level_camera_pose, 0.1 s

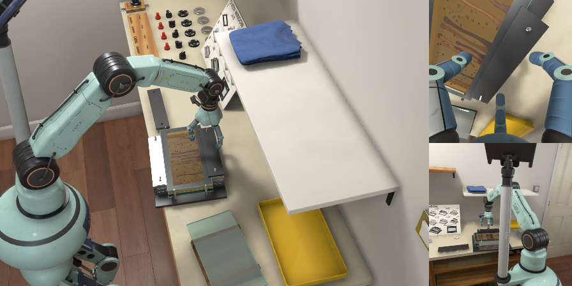R -65 1363 1305, -7 100 -1, 98 7 16, 98, tips 0 -57 147, 49 29 147, -49 28 147. Base. Camera 1491, -2 73 68, 100 3 0
R484841576493600499598507516098t500500500i500500500m500500500 B500500500

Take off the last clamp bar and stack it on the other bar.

R485842575493600499598507516098
